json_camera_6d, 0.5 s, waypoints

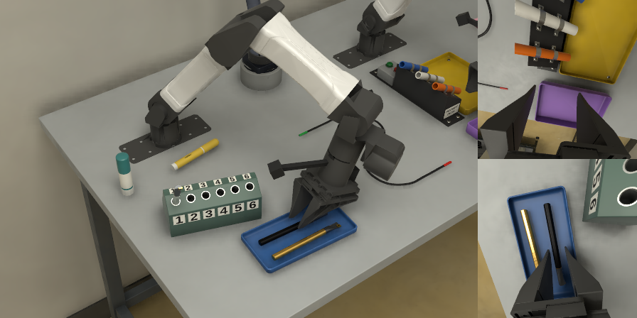R 110 111 1265, -28 80 53, -52 -59 61, 27. L 519 -164 1450, -9 71 70, 82 -34 45, 75. Camera 959, -1 -74 -67
{"right": {"position": [0.110, 0.111, 1.265], "rotation": [-0.806, 0.104, -0.582, -0.520, -0.594, 0.614], "gripper": 0.027}, "left": {"position": [0.519, -0.164, 1.450], "rotation": [-0.559, -0.615, 0.556, 0.824, -0.340, 0.453], "gripper": 0.075}}

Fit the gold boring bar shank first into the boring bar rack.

{"right": {"position": [0.130, 0.118, 1.232], "rotation": [-0.796, 0.126, -0.592, -0.548, -0.565, 0.617], "gripper": 0.027}, "left": {"position": [0.518, -0.164, 1.449], "rotation": [-0.559, -0.615, 0.556, 0.825, -0.340, 0.452], "gripper": 0.075}}
